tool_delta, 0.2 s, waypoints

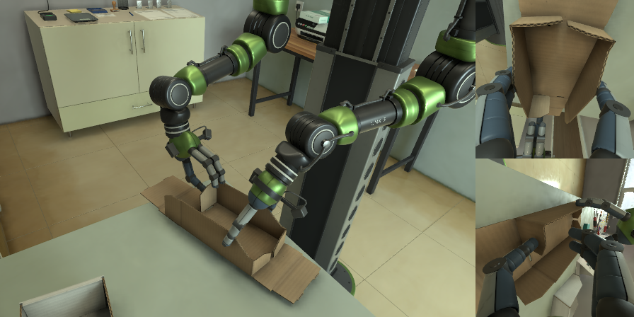R -20 509 635, 62 59 -52, 44 -81 -39, 47, tips 0 -35 144, 12 29 147, -12 30 147. L 70 515 527, -22 96 18, -61 1 -79, 120, tips 0 73 146, 12 -64 149, -12 -65 149. Base. Camera 592, 5 56 83, 100 -9 0

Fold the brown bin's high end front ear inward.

R481486484498499499501t500500502i500501500m500501500 L494498502501500502485t500484505i500506501m500506501 B500501500
